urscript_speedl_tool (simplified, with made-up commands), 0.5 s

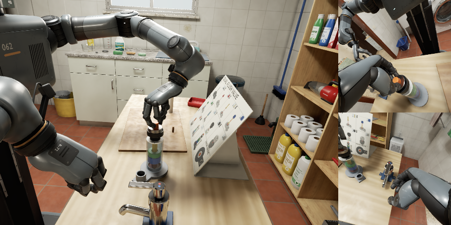R -164 330 356, -13 92 37, 96 21 -19, 22, tips 17 28 124, 25 66 125, 6 66 125, -13 40 67. L -27 322 621, -3 100 -3, 81 4 58, 14, tips 16 -31 123, 25 -63 125, 6 -61 124, -14 -42 56. Base. Camera 520, 2 42 91, 100 -5 0

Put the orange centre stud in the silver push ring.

right: speedl(in_tool([0.000, 0.000, 0.000, 0.00, 0.00, 0.00]), a=5)
right: rq_move(197)
right: set_thumb([0.000, 0.000, 0.000])
right: set_index([0.000, 0.000, 0.000])
right: set_middle([0.000, 0.000, 0.000])
right: set_ring([0.000, 0.000, 0.000])
left: speedl(in_tool([-0.002, -0.001, -0.011, 0.00, 0.00, 0.00]), a=5)
left: rq_move(194)
left: set_thumb([-0.001, 0.010, 0.001])
left: set_index([0.000, -0.010, 0.000])
left: set_middle([0.000, -0.012, 0.000])
left: set_ring([0.000, 0.001, 0.002])
set_base([0.000, 0.000, 0.000])
